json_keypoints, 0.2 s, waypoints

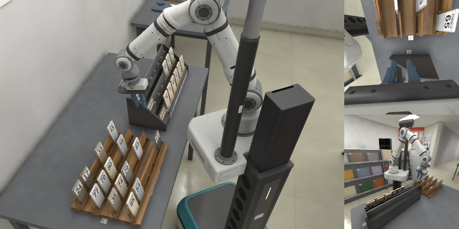R 278 378 204, -11 -17 -98, 59 78 -21, 22. Base. Camera -706 648 1113, 66 -28 -69, -38 -92 1
{"arm": {"points": [291.4, 398.3, 321.7, 265.5, 361.0, 208.6, 290.3, 394.1, 199.9]}, "base": [0.0, 0.0, 0.000]}

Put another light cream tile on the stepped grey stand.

{"arm": {"points": [244.0, 430.7, 314.5, 217.5, 393.9, 201.4, 242.3, 427.0, 192.7]}, "base": [-0.1, 0.0, 0.000]}
